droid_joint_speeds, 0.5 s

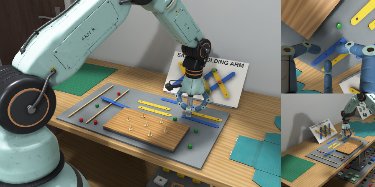R joints 19 46 84 3 44 -33, 531 -189 57, -1 0 -100, 98 21 -1, 36, tips 0 -26 132, 23 13 132, -22 13 132. Torso joints 292. Base. Camera -335 -472 618, 76 44 -47, 49 -87 -1

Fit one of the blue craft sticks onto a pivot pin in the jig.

[0.06, 0.24, -0.39, 0.02, 0.17, 0.43, 0.75, 0.000, 0.000, 0.000, 0.000, 0.000, 0.000, 0.000, 0.000, 0.000, 0.000, 0.000, 0.000, 0.000]
